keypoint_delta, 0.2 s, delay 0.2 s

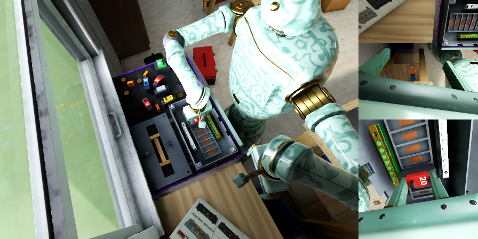R 19 824 362, 0 100 0, -92 0 -39, 43. L 182 604 85, 2 100 1, -16 0 99, 110. Base. Camera 907, -7 91 40, 100 8 0

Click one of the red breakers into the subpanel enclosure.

R500496500514501506487501494 L500500500 B500500500
